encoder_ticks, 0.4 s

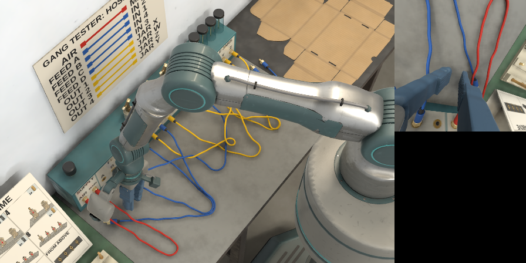R joints -29 74 85 39 21 -17, 528 335 36, -4 24 -97, -15 96 24, 20. Torso joints 414. Camera -47 659 1502, 34 -37 -87, -77 -64 -3
1722,2890,3011,2492,2287,1854,20,414

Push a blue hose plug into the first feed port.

1704,2916,2957,2441,2330,1827,20,414
